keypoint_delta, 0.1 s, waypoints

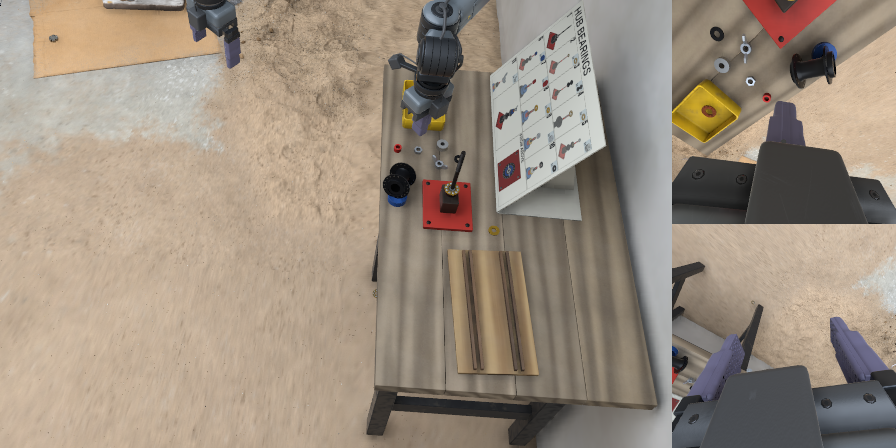R -197 1057 1097, 0 100 0, -72 0 70, 94. L 231 1159 987, -1 100 2, -80 0 -60, 0. Base. Camera 2153, 4 84 54, 100 -5 0

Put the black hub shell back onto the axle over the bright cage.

R500499500 L496515481460499494533498527 B500500500
